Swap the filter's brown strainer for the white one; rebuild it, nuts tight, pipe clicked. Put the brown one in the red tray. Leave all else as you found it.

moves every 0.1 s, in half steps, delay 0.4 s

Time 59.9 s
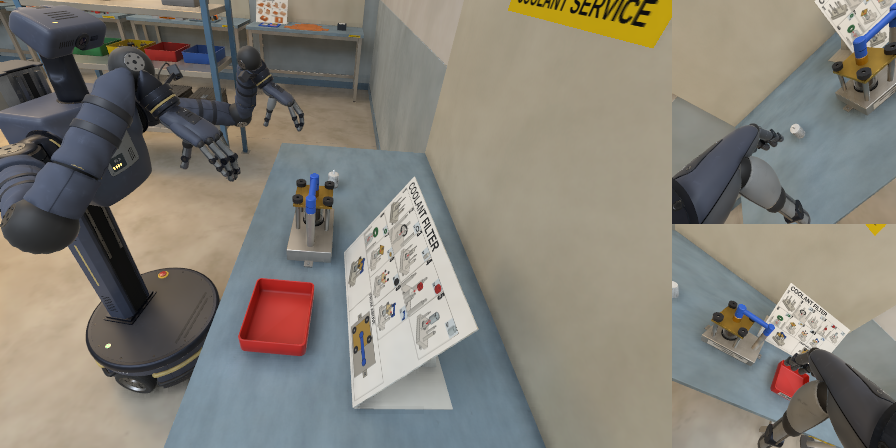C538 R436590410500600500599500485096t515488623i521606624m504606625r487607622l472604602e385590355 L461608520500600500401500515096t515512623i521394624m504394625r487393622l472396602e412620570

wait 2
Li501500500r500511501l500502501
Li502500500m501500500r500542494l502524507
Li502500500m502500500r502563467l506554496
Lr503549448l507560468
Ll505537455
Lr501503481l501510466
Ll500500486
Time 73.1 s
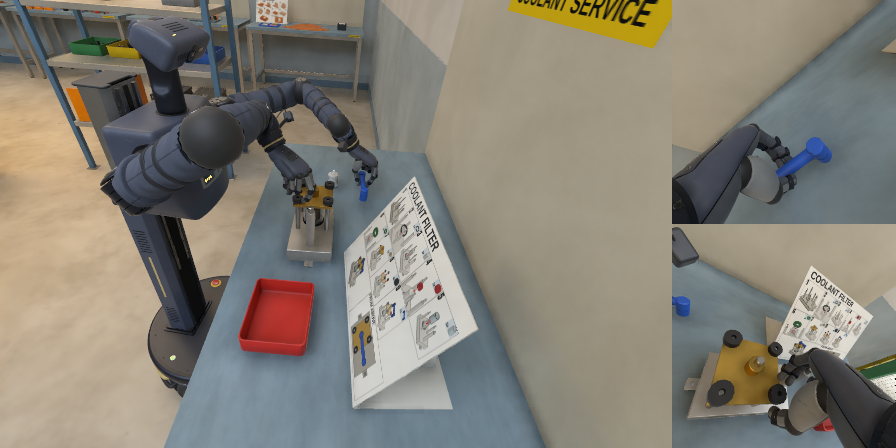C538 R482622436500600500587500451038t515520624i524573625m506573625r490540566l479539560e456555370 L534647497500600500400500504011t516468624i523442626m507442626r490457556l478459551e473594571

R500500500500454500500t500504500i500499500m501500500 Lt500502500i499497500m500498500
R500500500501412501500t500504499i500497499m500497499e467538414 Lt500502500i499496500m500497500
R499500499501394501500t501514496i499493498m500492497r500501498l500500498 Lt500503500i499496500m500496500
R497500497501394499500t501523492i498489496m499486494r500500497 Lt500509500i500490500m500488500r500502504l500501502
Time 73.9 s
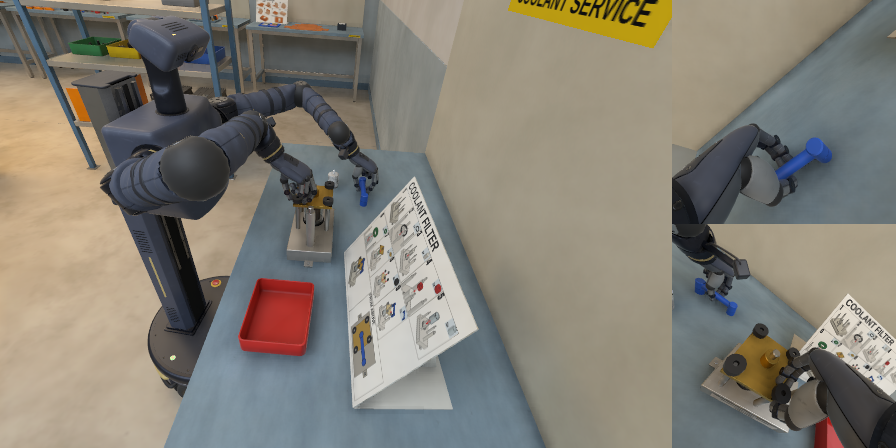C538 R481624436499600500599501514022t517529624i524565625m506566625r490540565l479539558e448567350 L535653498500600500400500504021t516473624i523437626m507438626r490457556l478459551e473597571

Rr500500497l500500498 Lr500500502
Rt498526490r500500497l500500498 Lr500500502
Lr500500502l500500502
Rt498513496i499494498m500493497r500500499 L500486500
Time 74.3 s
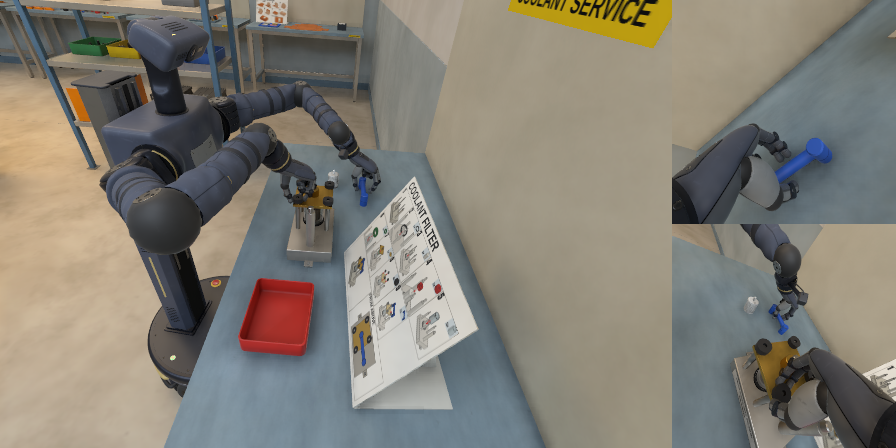C538 R481624436500600500576500565020t518529624i524563625m505565625r491540562l479539556e443575342 L535653498500600500400500504034t515478624i523429626m507428626r490459562l478460556e473597571

Rt501500500i500499500m500499500r500500501l500500501 L500464500r500501501e499478499
Rt500499500i500501500m500501500 L497450503500506500500t500502500i500498499m500498500l501500501
Rt500498500i500503500m500503500 L493450504500520500500
R500500500500520500500t499497500i500504500m500504500 L489456511500528500500i500498500l501501501
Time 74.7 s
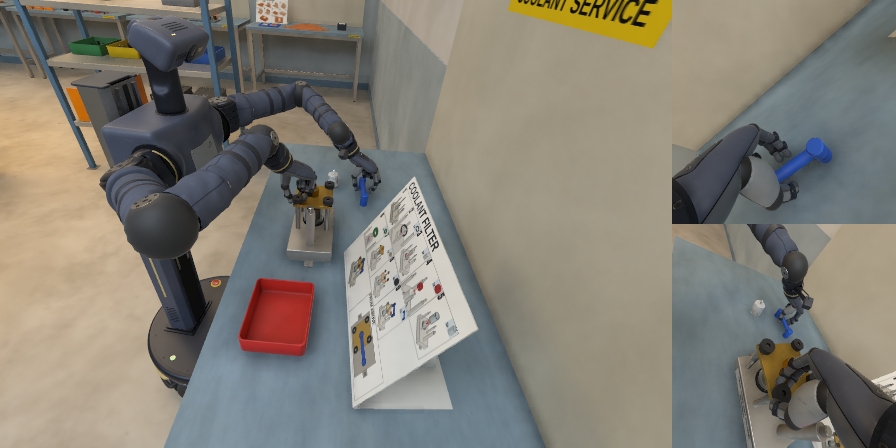C538 R481624436500600500573500568020t518529624i523564625m505565625r491540558l479540553e443576341 L535653498500600500400500504034t515478624i524429626m506428625r490459565l478460558e473597571

R500500500499556501500t498494500i500507500m500507500r500500502l500500502 L483466517500530500500
R500500500499580501500t498494500m501505500l501499502 L480470520500530500500
R500500503500596500500t498496500r500500502l501499503 L477472525500534500500
R500500503500608500500t498499500r499500502 L476472527499536501500
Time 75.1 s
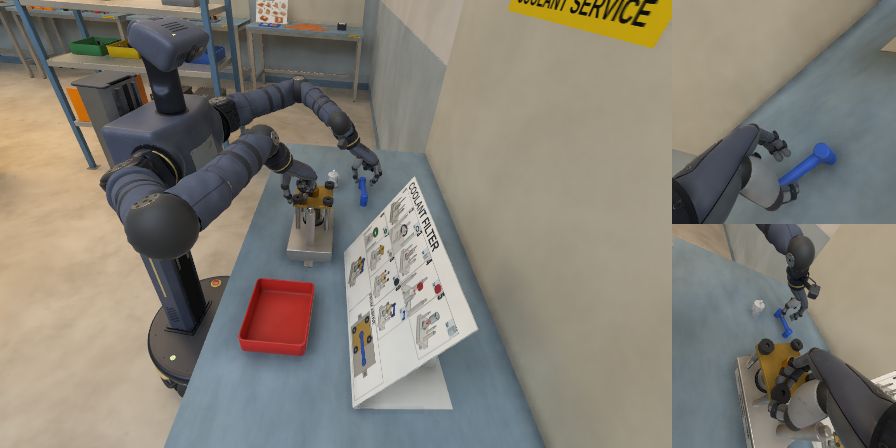C538 R481624436500600500573500568025t519526624i524566625m505567625r491540559l479540554e443576341 L534644499500600500401500510037t515479624i524428625m506427625r490460566l479460559e471593573

R499500501499612499500r499500502l500500502 L473474527499538501500
R500500500497604500500t499505500i500496500m500496500r499501504l500500503 L472474528500538500500
R500500500497566500500m500495500 L472474528500538500500
Rt500505500i500495500m500495500 L472474528500538500500
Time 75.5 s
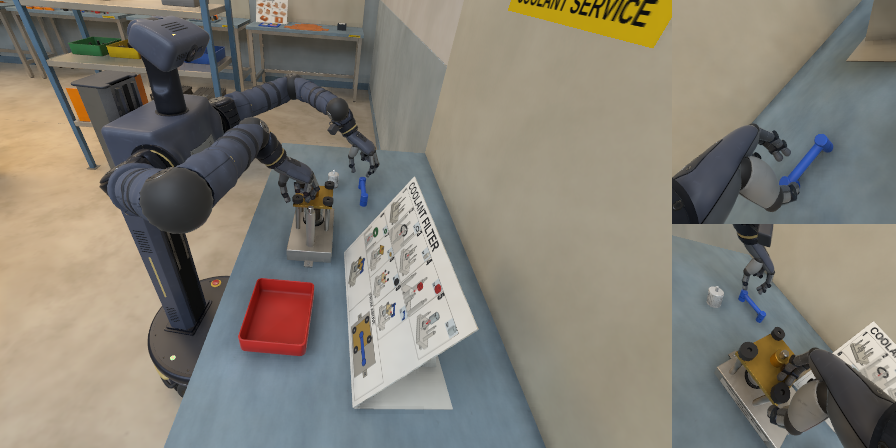C538 R481624436499600500598501521038t517520624i524573625m506573625r491540561l479539556e448567350 L530637503500600501406500534038t515480624i524427625m506426625r490460566l479461560e463592579

R499500499500504500500t500504500i500495500m500495500r500500501 L472472525500538500500
Rt500504500i500495500m500495500 L470472527501538501500
Rt500504500i500495500m500499500 L473472530500538500500
Rt500504499i499498500m500497499 L473474530500538500500
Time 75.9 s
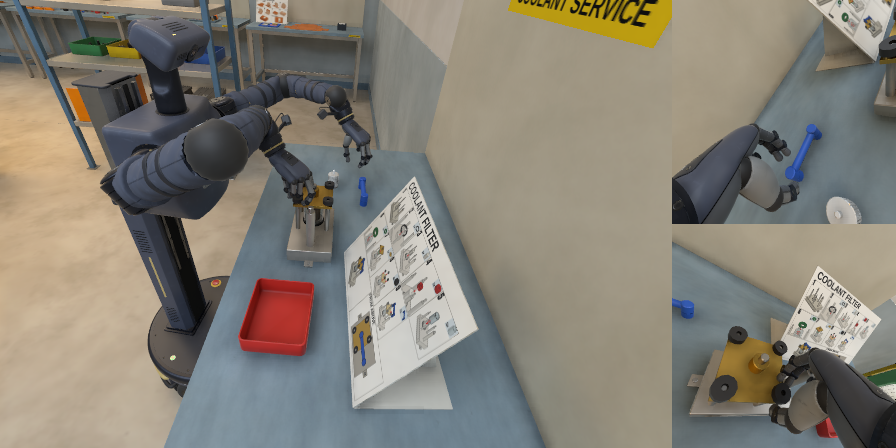C538 R482624436500600500589500454031t515524624i524570625m506570625r490540565l479539559e457558369 L524631509500600500419500559038t515480624i524427625m506426625r490460566l479461560e455593586

Rt501512496i499495498m500493497r500500498l500501498 L472474528501538501500
R499500499500492500500t502520493i498491496m500488495r500500497l501500497 L470474527501538501500
R499500499500454500500t502521493i499489496m499488495r500500497l501500497e482512456 L472474528499538501500
R500500500500412500500t501521493r500500497l501500497 L472474528499538501500
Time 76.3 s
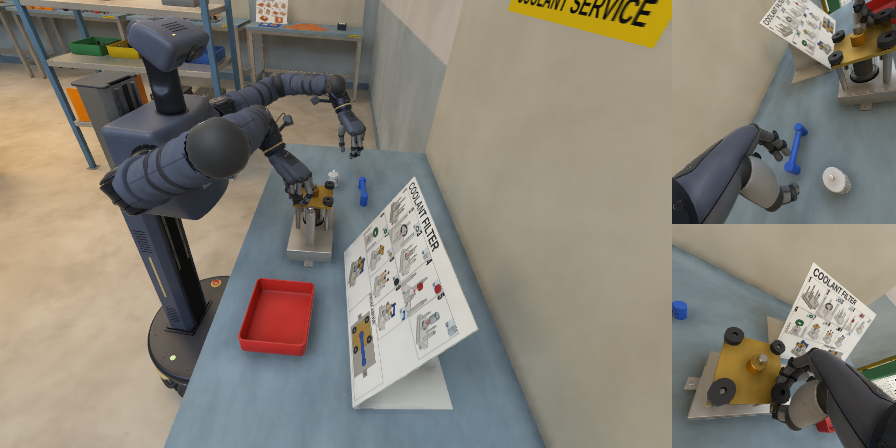C538 R482624436500600500588500452025t515527625i524565626m506567626r490540566l479539560e457558369 L518625515501600500439500579038t515480624i524427625m506426625r490460566l479461560e449594589

R499498499500392500500r500500497 L472474525501538501500
R499498499500390500500r500500497l500500498e450566400 L475474525501536501500e499490501
R500500500500398500500r500500497l500500498 L479478524500530500500
R500498500501404499500 L482482521500524500500
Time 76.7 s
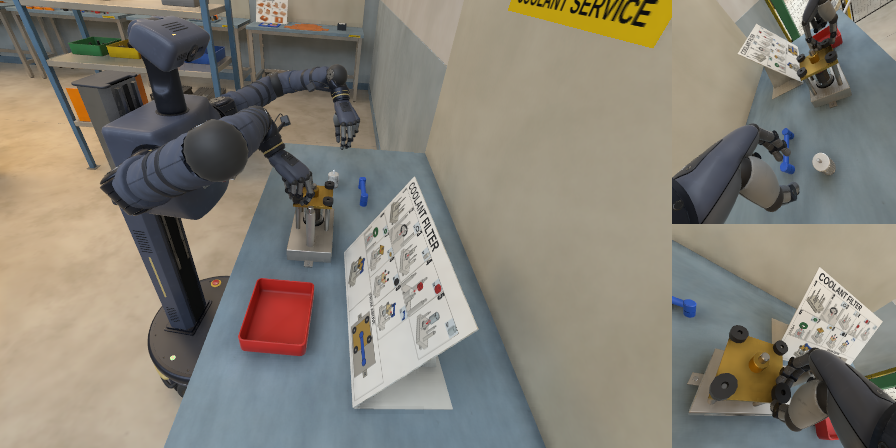C538 R482624436500600500594500465022t516529624i523565625m506566625r490540563l479539557e456559366 L512620522500600500464500593038t515480624i524427625m506426625r490460566l479461560e445595590

R500498500503430500500r500501497l500501498 L487490513501516501500
R501498501503468500500e489512486 L496496504501508501500
R501498501 L499500501
Rr500501499l500501499
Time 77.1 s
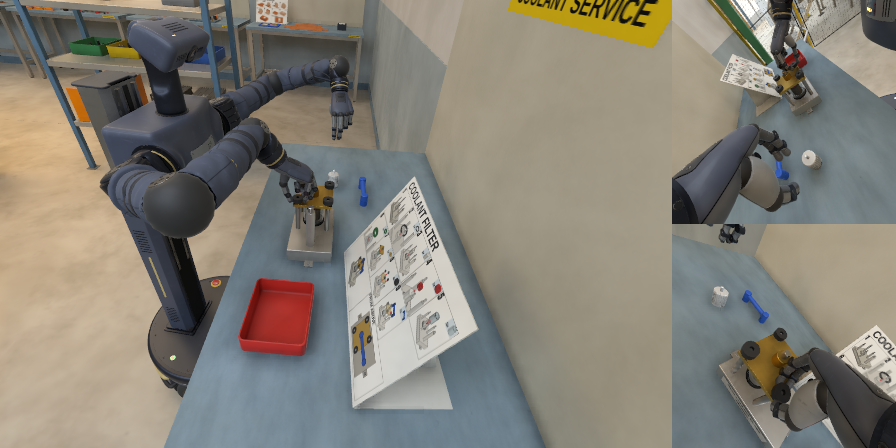C538 R481624436499600499591501542021t516529624i524564625m505565625r490540560l479539554e447572346 L506614527501600500490500599038t515480624i524427625m506426625r490460566l479461560e444594591

hold
hold
Rt500515496i499493499m501493498
R497498503t500504499i500498499m500498499
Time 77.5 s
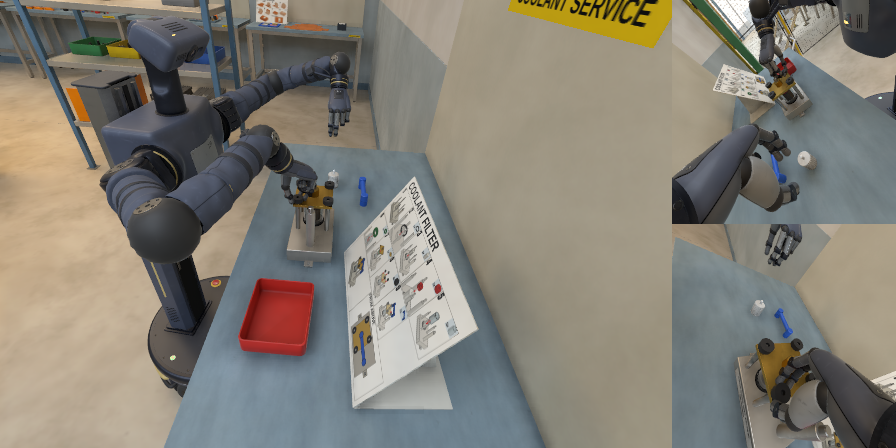C538 R481624436500600500573500569021t516528624i524564625m505565625r490541557l478540552e443577341 L505613529500600500498500600038t515480624i524427625m506426625r490460566l479461560e445593591

R479498507t500499500i500501500m500501500
R458498511t500498500i500502500m499502500
R445498501t501496500i500504500m500501499
R446500486t500494500i500505500m500499498r500500501l500500501
R465500465499502501500t500494500i500506500m501497498r500499502l500500503
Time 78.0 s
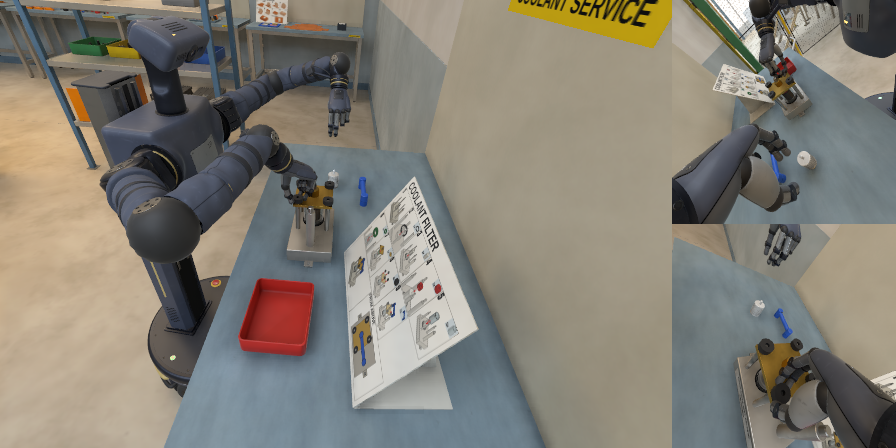C538 R481624436500600500573500568023t515528624i524565625m505567626r490541557l478541552e443577341 L505613529500600500497500600038t515480624i524427625m506426625r490460566l479461560e445593591

R487502448r500499506l500499503
R516502445m500497499r500499504l501497504
R541502448r500500503l501498503
R554506466i499501500r500500502l501499503
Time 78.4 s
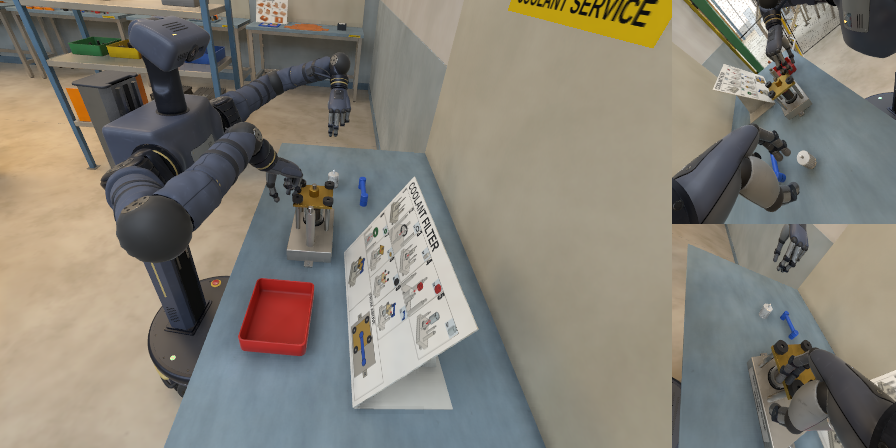C538 R471623436500600500573499569034t516523624i524569625m506575626r490541557l478541552e441576339 L505613529500600500497500600038t515480624i524427625m506426625r490460566l479461560e445593591

R552504493m499503501r500500502e516502507
R541502521r500500502l500500502e534486523
R527502541i501508502r500500502
R506502554i502510502r500500502
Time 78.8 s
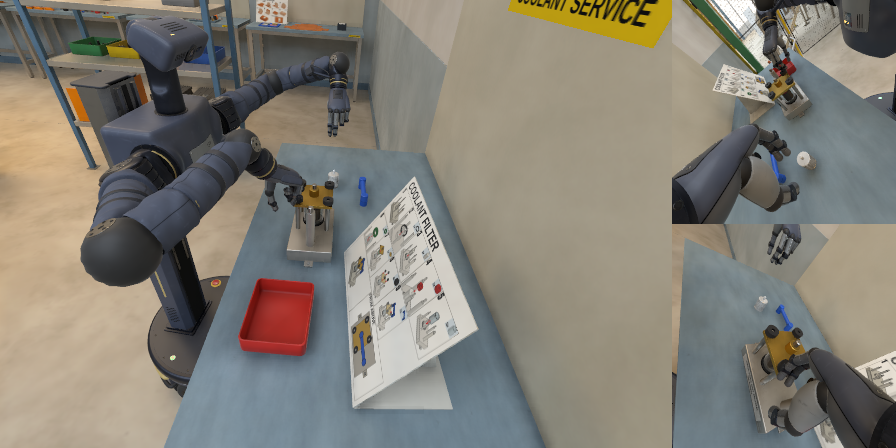C538 R476623425500600501573499568035t515520624i524568624m506572625r490540563l479539557e432582332 L505613529500600500497500600038t515480624i524427625m506426625r490460566l479461560e445593591

R484502555i503510502m501500500
R465500544
R455498523i500499500
R452500500i499497499
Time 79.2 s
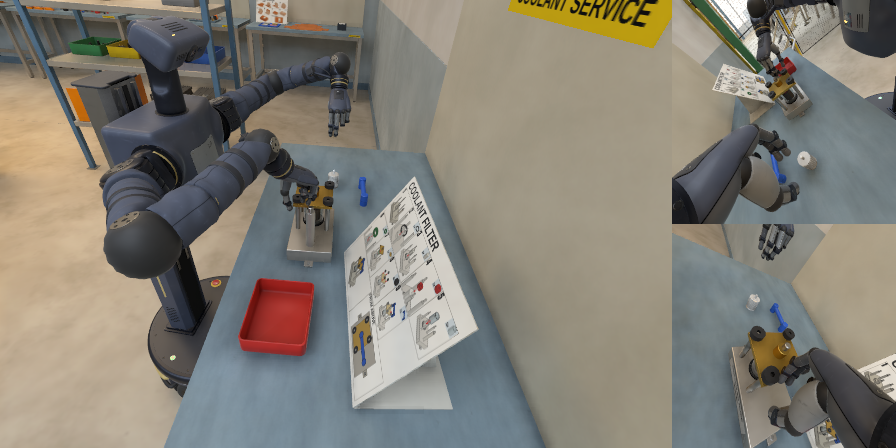C538 R483623429500600500574500568036t515520624i522570625m506573625r490540565l479539559e438580336 L505613528500600500497500600038t515480624i524427625m506426625r490460566l479461560e445593591

R453502484i499497499
R469500466i500498500
R487500453i500499500m499495499e450512465
R516500448m498496499
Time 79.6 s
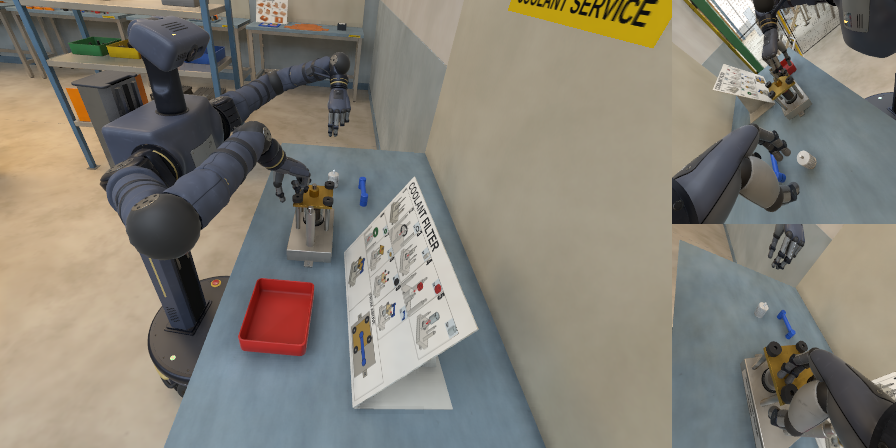C538 R476623437500600500573500568041t515520624i524576626m507576626r490540566l479539559e443576341 L505613529500600500497500600038t515480624i524427625m506426625r490460566l479461560e445593591

R540500452m498499500
R552504470
R552504493m499502501
R544502521i500505501m500502501
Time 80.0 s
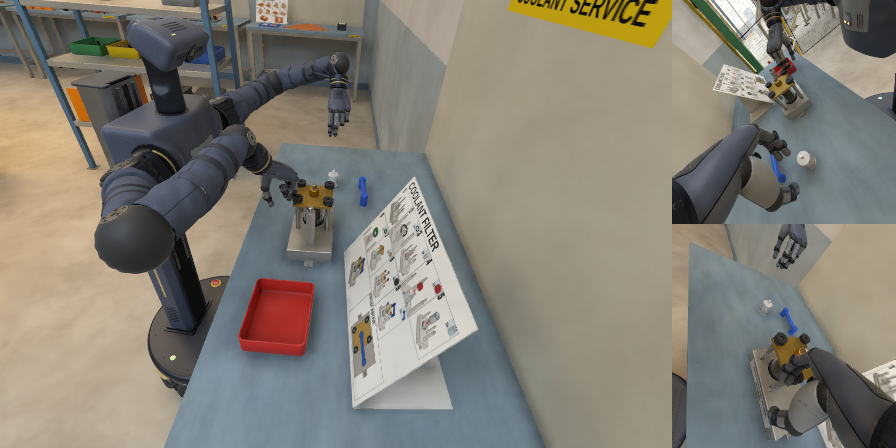C538 R470623430500600500573500568038t516520624i524573625m507572625r490540566l479539559e436578335 L504613529500600500497500600038t515480624i524427625m506426625r490460566l479461560e445593591

R530502541i501508501
R509502554i502512502m501501500
R484500558i503512502
R465500547i502507501e523476525
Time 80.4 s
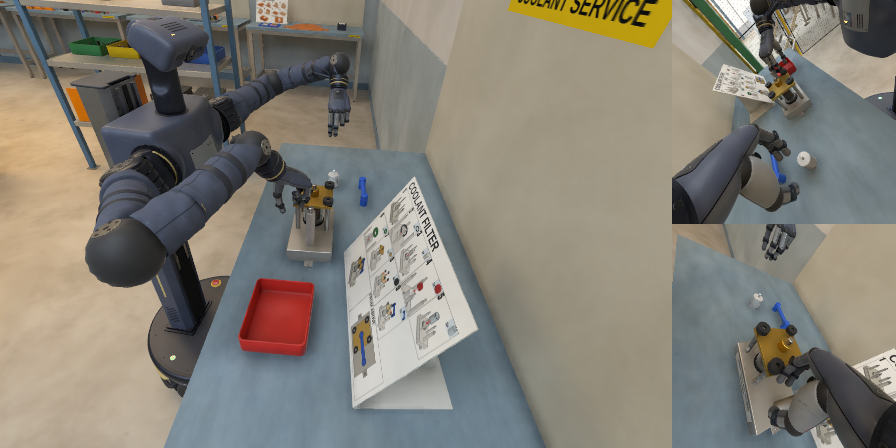C538 R480623425500600500573500568034t515520624i523566624m505572625r490540566l479539559e433581333 L504613529500600500497500600038t515480624i524427625m506426625r490460566l479461560e445593591

R455498525i500499500
R453498501i499496500
R455500483
R469500466m500497499
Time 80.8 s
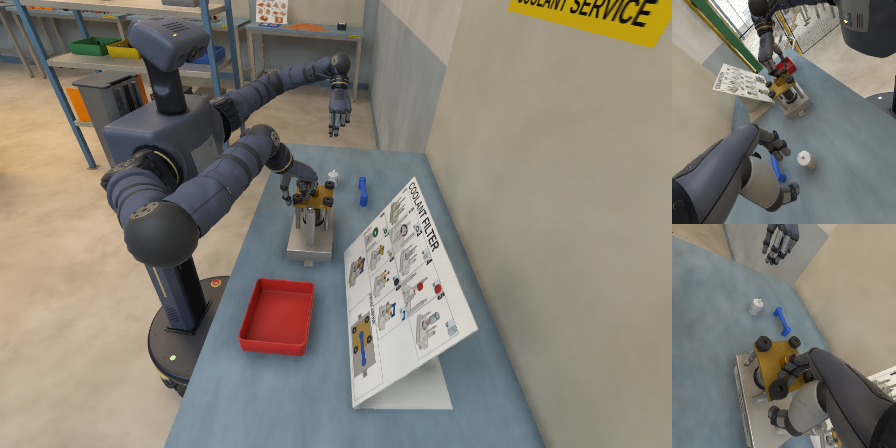C538 R481623436499600500573501568040t516520624i524577626m506573625r490540566l479539559e442578339 L505613529500600500497500600038t515480624i524427625m506426625r490460566l479461560e445593591

R487500453m499494499
R517500446m499494499
R542502446i500499499m498494499l500500501
R555506465m498501500
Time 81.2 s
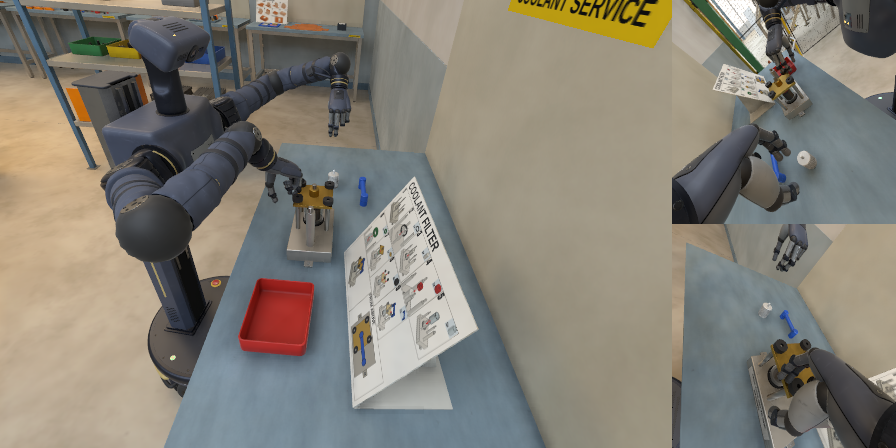C538 R471623436500600500573500568041t516520624i524574626m507577626r490540566l479539559e441576339 L505613529500600500497500600038t515480624i524427625m506426625r490460566l479461560e445593591

R554504494m499502501e516500507
R542500523i500505501m500503501e534486523
R528500542i501508502
R509500554i502511502
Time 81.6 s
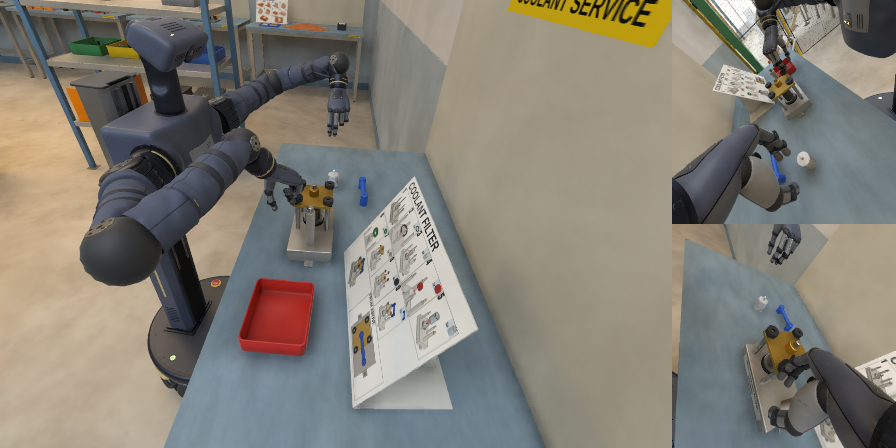C538 R475623425500600500573500568036t516520624i523571625m507570624r490540566l479539559e432581333 L504613529500600500497500600038t515480624i524427625m506426625r490460566l479461560e445593591

R486502557i503511502
R466500545
R455498525i500499500
R453500501i500496499
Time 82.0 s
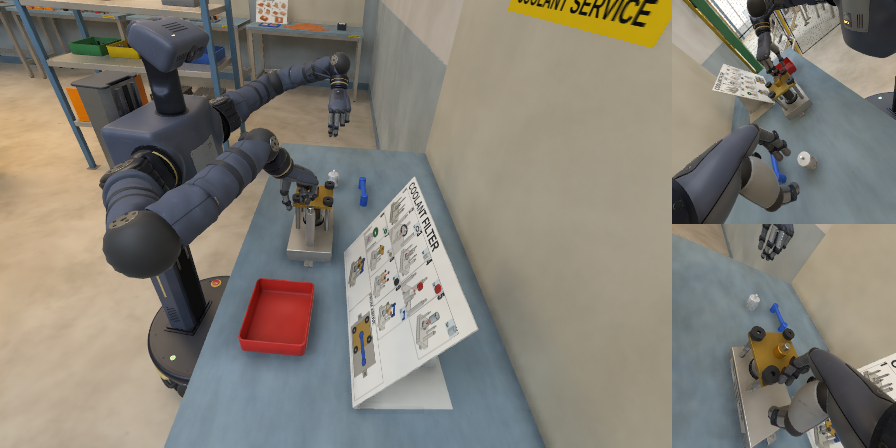C538 R483623429500600500574500567036t516520624i522570625m506573625r490540566l478539560e437579336 L505613528500600500497500600038t515480624i524427625m506426625r490460566l479461560e445593591

R455500483i499496499
R469500466
R489500452m499495499
R517500446m499495498e455518466
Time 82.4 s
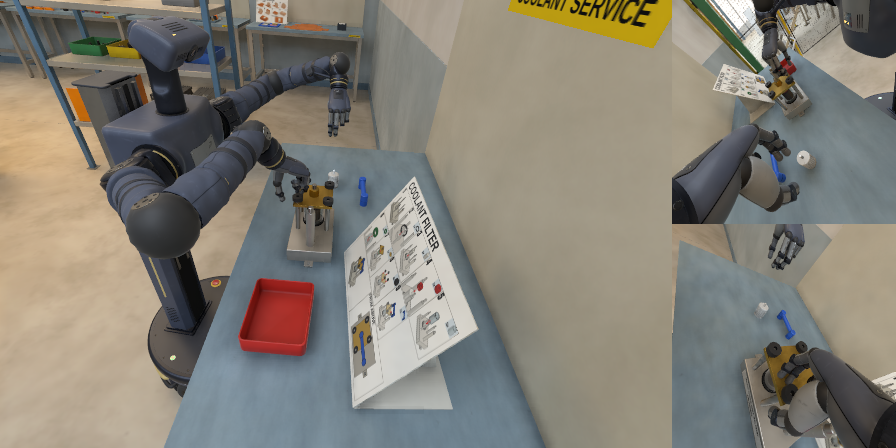C538 R475623438500600500573500568041t516520624i524576626m506575626r490540566l478539560e443576341 L505613529500600500497500600038t515480624i524427625m506426625r490460566l479461560e445593591

R542500446m498494498
R557504466m498501500
R554504494m499502501
R542500523m500502501
